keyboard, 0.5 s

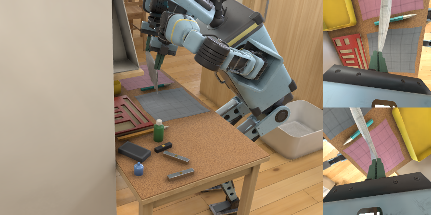R -36 635 1668, -20 97 -11, -97 -21 -11, 2. L 10 635 1460, -22 97 3, 97 22 10, 2. Base. Camera 796, 2 50 87, 100 -4 0

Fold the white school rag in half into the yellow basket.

R> a55 r3 w21 i1 q13 j4 x2 L> a37 r2 w26 i3 q13 j3 x2
